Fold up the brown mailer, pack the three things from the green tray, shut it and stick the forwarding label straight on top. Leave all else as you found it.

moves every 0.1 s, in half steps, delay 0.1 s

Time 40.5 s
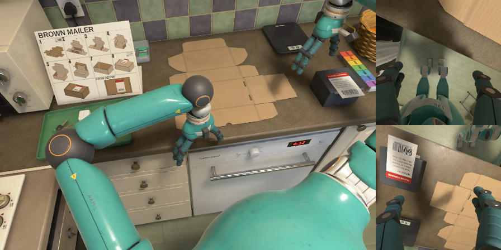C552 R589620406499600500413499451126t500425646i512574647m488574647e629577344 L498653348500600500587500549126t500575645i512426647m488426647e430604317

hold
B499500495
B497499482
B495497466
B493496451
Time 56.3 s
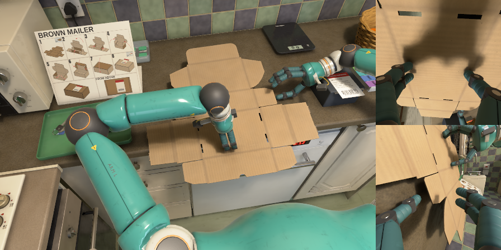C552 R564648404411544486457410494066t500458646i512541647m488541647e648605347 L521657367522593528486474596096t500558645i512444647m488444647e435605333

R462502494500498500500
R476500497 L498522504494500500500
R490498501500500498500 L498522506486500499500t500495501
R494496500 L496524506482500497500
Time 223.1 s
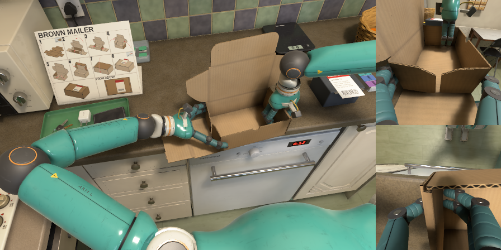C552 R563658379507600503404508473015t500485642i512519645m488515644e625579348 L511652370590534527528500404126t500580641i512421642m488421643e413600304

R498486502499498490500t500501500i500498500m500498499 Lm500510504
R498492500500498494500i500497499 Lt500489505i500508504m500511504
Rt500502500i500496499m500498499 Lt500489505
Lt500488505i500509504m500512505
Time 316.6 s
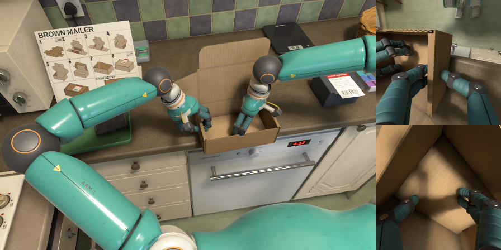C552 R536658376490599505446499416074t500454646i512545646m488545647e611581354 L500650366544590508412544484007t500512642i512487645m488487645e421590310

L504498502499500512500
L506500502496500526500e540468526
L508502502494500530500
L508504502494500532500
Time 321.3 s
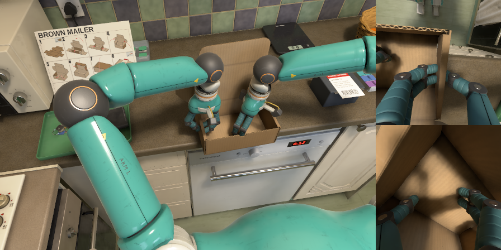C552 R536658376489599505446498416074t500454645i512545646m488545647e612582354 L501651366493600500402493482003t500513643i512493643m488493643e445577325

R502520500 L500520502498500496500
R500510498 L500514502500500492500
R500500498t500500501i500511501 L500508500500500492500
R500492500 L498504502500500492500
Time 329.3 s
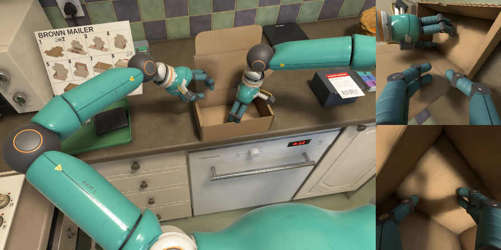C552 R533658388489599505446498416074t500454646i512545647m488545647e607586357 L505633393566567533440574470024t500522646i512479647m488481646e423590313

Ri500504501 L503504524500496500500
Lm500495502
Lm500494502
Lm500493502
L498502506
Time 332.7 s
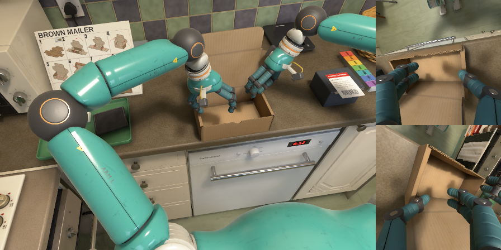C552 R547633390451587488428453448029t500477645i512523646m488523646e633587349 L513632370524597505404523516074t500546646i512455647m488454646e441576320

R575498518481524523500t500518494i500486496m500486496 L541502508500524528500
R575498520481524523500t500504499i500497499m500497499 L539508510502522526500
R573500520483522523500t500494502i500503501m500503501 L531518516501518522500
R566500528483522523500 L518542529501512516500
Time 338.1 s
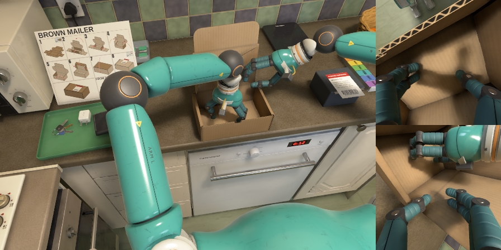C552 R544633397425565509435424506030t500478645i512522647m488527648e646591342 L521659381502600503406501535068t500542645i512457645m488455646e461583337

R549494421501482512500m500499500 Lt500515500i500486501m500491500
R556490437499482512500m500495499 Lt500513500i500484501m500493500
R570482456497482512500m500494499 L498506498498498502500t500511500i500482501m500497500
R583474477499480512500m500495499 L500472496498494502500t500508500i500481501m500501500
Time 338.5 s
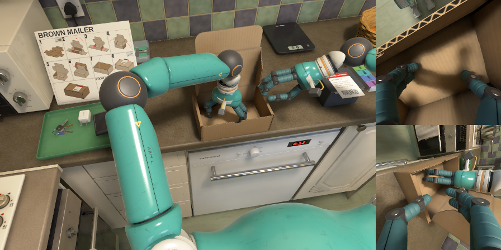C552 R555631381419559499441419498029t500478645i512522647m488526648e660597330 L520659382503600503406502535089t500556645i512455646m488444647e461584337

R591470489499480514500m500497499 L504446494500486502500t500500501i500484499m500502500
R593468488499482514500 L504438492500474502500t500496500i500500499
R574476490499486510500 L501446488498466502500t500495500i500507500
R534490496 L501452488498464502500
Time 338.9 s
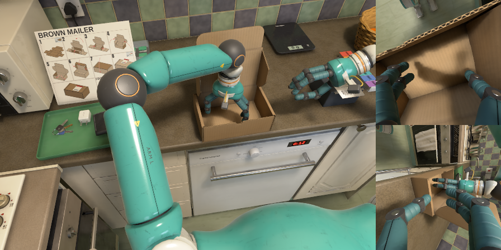C552 R575624377414550488450414491027t500478645i512522647m488522647e666601322 L521649380501600502402501521098t500557646i512439646m488445647e462578333

L501452490498462500500
L503452490498464500500i500502500
L497452480498468502500
L484456465498476500500
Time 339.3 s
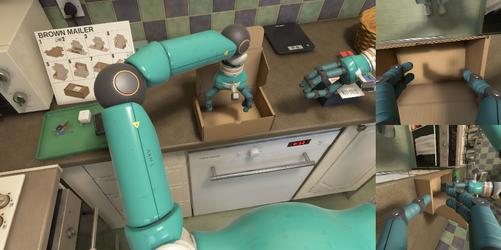C552 R577623377414550486451413491027t500478645i512522647m488522647e666601322 L521638377500600501400500493093t500556645i512445646m488446647e463572329

L463462452498486500500
L443470443498494500500
L425482448
L410492465e412520463
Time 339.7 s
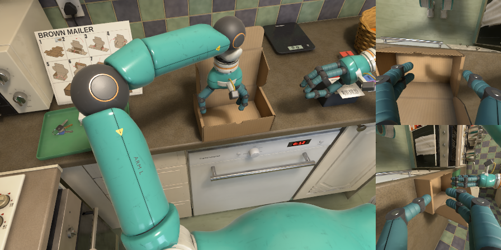C552 R577623377414550486451413491027t500478645i512522647m488522647e666601322 L511630366500600500401500483093t500556645i512445646m488446647e450568319

L405498480498502500500e408542475
L405502488498506500500e422540473
L411502493500512502500
L422502497500518502500
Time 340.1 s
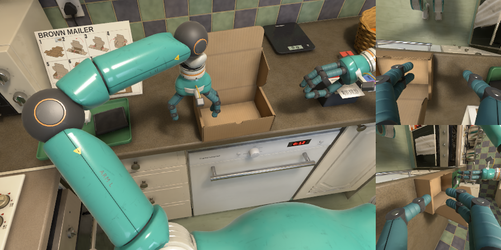C552 R577623377414550486451413491027t500478645i512522647m488522647e666601322 L490629362501600500401501487093t500556645i512445646m488446647e433576312

L432502502498524500500
L438506510498532500500
L441506514500536502500
L443504513500536502500
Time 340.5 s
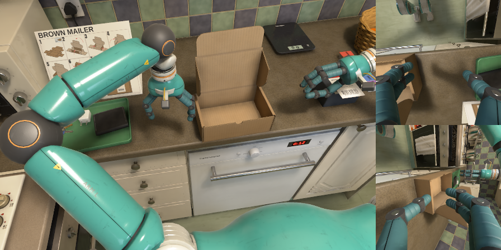C552 R577623377414550486451413491027t500478645i512522647m488522647e666601322 L475630363500600500400500508093t500556645i512445646m488446647e425581307

L445502513500536500500
L445504513500536500500
L445504513500536500500
L445504511500536500500
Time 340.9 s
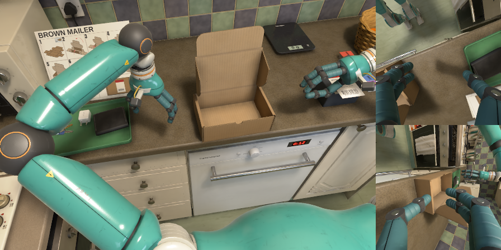C552 R577623377414550486451413491027t500478645i512522647m488522647e666601322 L463631366500600500406500535093t500556645i512445646m488446647e421586305

L443504511500536502500e487510489
L443504513500536502500e489508491
L445504513500536500500e492508492
L445504513500536500500e492510492
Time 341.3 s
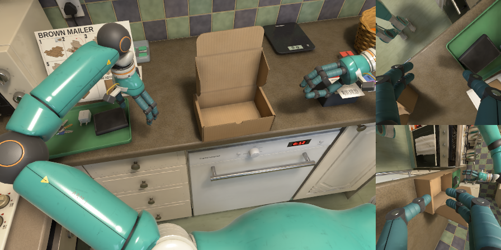C552 R577623377414550486451413491027t500478645i512522647m488522647e666601322 L450631369500600500420500559093t500556645i512445646m488446647e418588303

L445504513500538500500e494506494
L445504513500538500500
L445504511500536502500
L443504511500536502500
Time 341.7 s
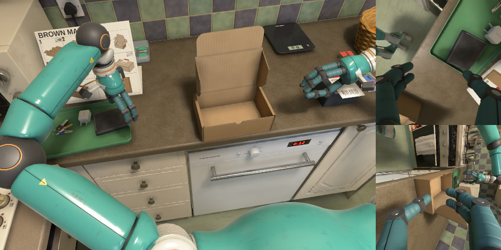C552 R577623377414550486451413491027t500478645i512522647m488522647e666601322 L438632372500600500439501580093t500556645i512445646m488446647e416590302

L443502513500536500500
L445504513500536500500
L459504510500528500500
L480502503500514500500
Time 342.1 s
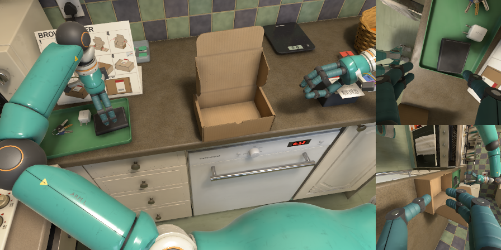C552 R577623377414550486451413491027t500478645i512522647m488522647e666601322 L425633374500600499463501593093t500556645i512445646m488446647e416592303

L496500500
hold
hold
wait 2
R500500498
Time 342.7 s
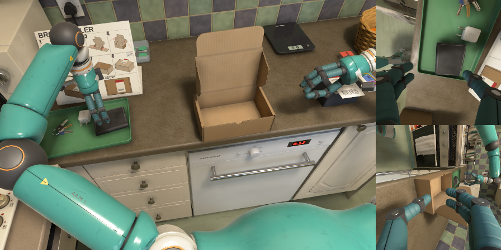C552 R577623377414550486451413491027t500478645i512522647m488522647e666601322 L424633375500600500466501594093t500556645i512445646m488446647e416592303

hold
hold
hold
B504500500
B513500500
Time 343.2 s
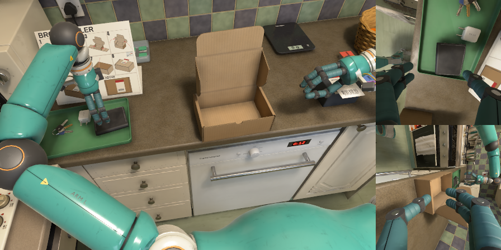C552 R577623377414550486451413491027t500478645i512522647m488522647e666601322 L424633375500600500466500594093t500556645i512445646m488446647e416592303

R500502504 B521500500
B520500500
hold
hold
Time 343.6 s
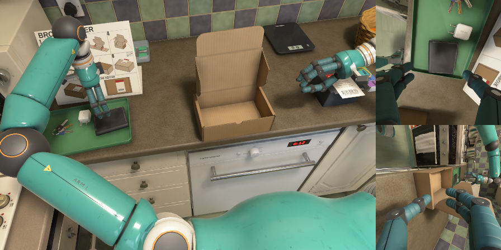C552 R576624386414550486451413491027t500478645i512522647m488522647e665601329 L423634384500600499466501594093t500556645i512445646m488446647e415592311

hold
hold
hold
hold
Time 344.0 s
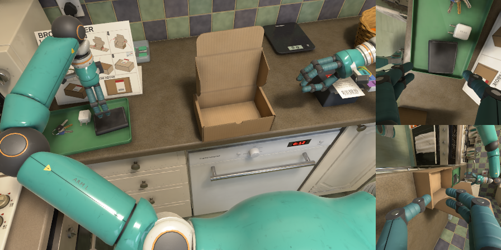C552 R576623384414550486451413491027t500478645i512522647m488522647e666601329 L423633382500600500466500594093t500556645i512445646m488446647e415592310

hold
hold
hold
hold
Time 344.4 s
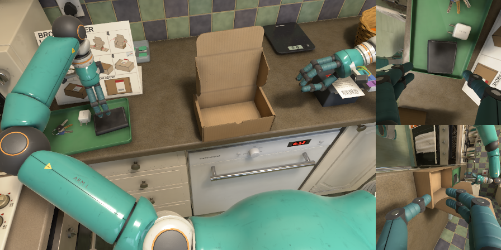C552 R576623384414550486451413491027t500478645i512522647m488522647e666601329 L423633382500600500466500594093t500556645i512445646m488446647e415592310

L498522504t500506500i500494500m500494500
L496542506
L496550506
L496550506
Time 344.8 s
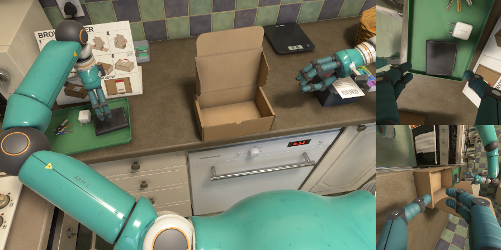C552 R576623384414550486451413491027t500478645i512522647m488522647e666601329 L423639383500600499466501594102t500560646i512441647m488441647e414594310

L496550506
L496548506502502502500
L498544504
L500540502500500500500
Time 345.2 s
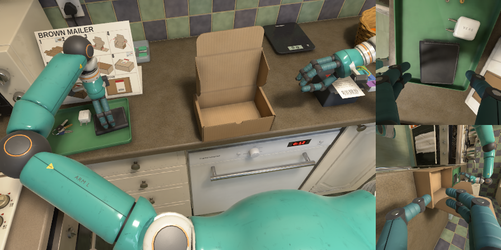C552 R576623384414550486451413491027t500478645i512522647m488522647e666601329 L422650384499600500467500594104t500561646i512440646m488440647e412597310

L498540500
L500536500
L500522500
hold
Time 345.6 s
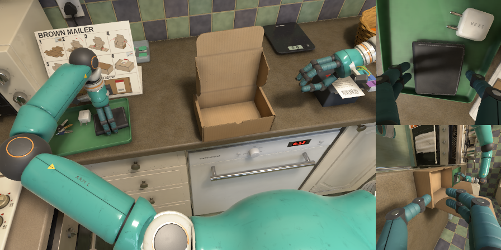C552 R576623384414550486451413491027t500478645i512522647m488522647e666601329 L422658384500600500466500594104t500561646i512440646m488440647e412600311

hold
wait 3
L498498500
hold
hold
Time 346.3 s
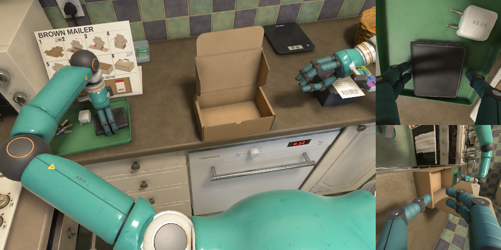C552 R576623384414550486451413491027t500478645i512522647m488522647e666601329 L422658385500600500466500594104t500561646i512440646m488440647e412600311

hold
Lt500494500i500505500m500505500
hold
Li500505500m500505500
Li500506500m500505500
Lt500499500i500506500m500505500
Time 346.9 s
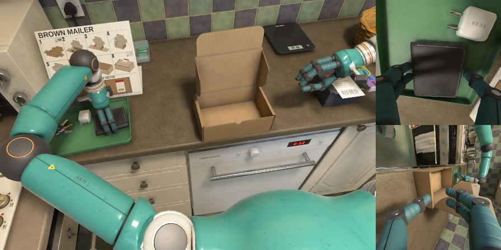C552 R576623384414550486451413491027t500478645i512522647m488522647e666601329 L422658385500600500466500594094t500556645i512445646m488445647e412600311

Lt500498500i500506500m500505500
Lt500497500i500506500m500505500
Lt500501500i500501500m500501500
Lt500488501i500509501m500509501
Lt500474499i500519500m500518500
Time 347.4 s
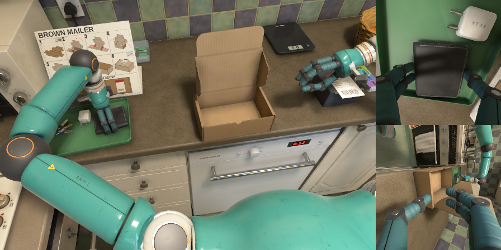C552 R576623384414550486451413491027t500478645i512522647m488522647e666601329 L422658385500600500466500594089t500556645i512449646m488449646e412600311

Lt500464496i500527498m500526498
hold
Lt500465494i500528496m500528496
Li500528496
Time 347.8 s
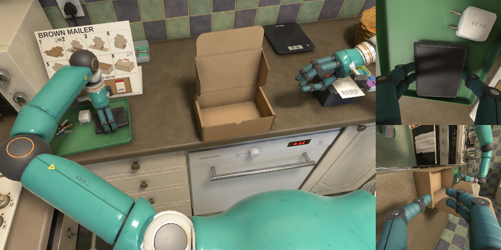C552 R576623384414550486451413491027t500478645i512522647m488522647e665601329 L422658385500600500466500594081t500551645i512452647m488452647e412600311

Lt500466495
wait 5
L500490500
L500474500
L502454500e508480500
L504432498
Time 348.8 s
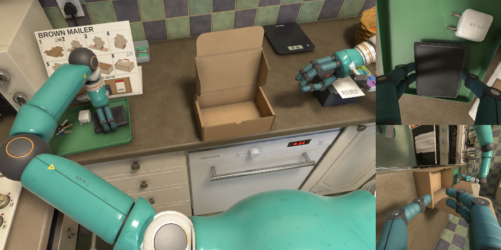C552 R576623384414550486451413491027t500478645i512522647m488522647e665601329 L422654384500600500466500594081t500551645i512452647m488452647e412597311

L517428491500492500500
L541444480500482500500
L560462468500472500500
L572476462500466500500
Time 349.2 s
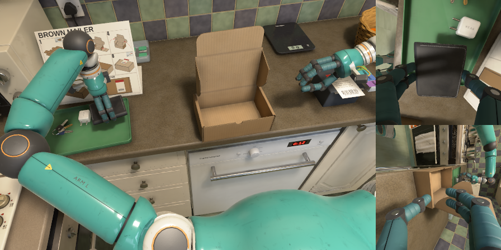C552 R576623384414550486451413491027t500478645i512522647m488522647e665601329 L428641381500600500458500591081t500551645i512453647m488452647e413593308

L578484457500464500500
L578484457500464500500
L578482459500464498500
L578484459498464498500e508480496
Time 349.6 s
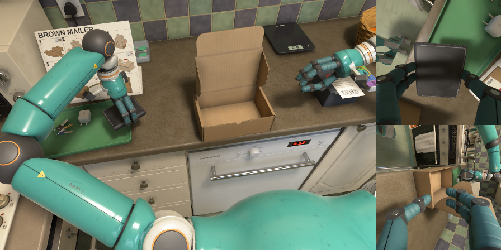C552 R576623384414550486451413491027t500478645i512522647m488522647e665601329 L445637372499600501435499576081t500551645i512453647m488452647e413591305

L578484457498462498500e512476497
L578484457500462498500
L580484459500464500500
L580484463500464500500
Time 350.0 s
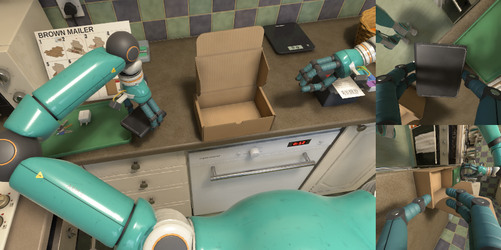C552 R576623384414550486451413491027t500478645i512522647m488522647e665601329 L462633362500600500416499554081t500551645i512453647m488452647e416586306

L580486471500464498500
L581490477498462498500e530478532
L583492487498462498500e536478540
L584496497500464498500
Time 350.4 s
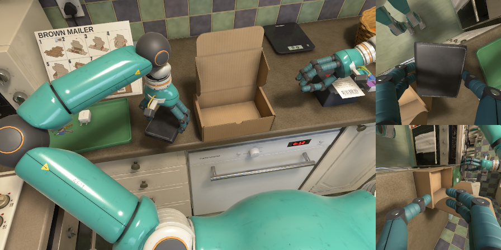C552 R576623384414550486451413491027t500478645i512522647m488522647e666601329 L480631356500600500404500529081t500551645i512453647m488452647e423581312

L584496505500464500500
L589498513500464500500
L589500519500464500500
L586500523500468498500
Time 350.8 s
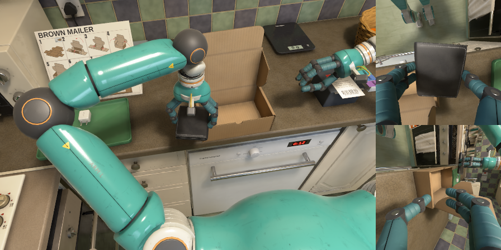C552 R576623384414550486451413491027t500478645i512522647m488522647e665601329 L499630358499600500400499502081t500551645i512453647m488452647e437574323

L582502533502474498500e574478538
L577504548502482500500
L574504562500490500500
L570506572
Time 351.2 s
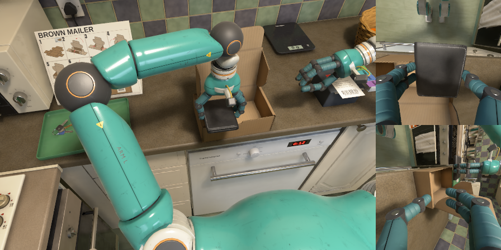C552 R576623384414550486451413491027t500478645i512522647m488522647e665601329 L517631366499600500401499484081t500551645i512453647m488452647e455571333

L552508559
L522504527
L502500506
hold
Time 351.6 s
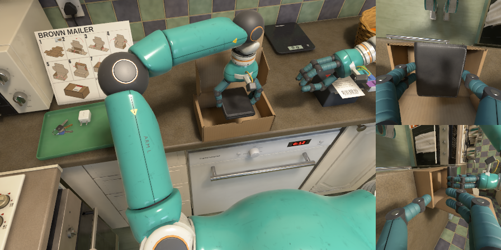C552 R576623384414550486451413491027t500478645i512522647m488522647e665601329 L526632376499600499401499483081t500551645i512453647m488452647e463573338

hold
L498528528502500500500
L497560552
L497582542
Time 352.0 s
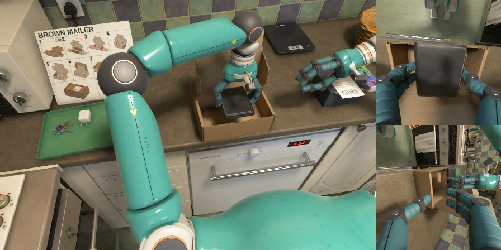C552 R576623384414550486451413491027t500478645i512522647m488522647e666601329 L526636380500600500401500483081t500551645i512453647m488452647e464577341

L499588518
L500574504
L500550500
L500536500
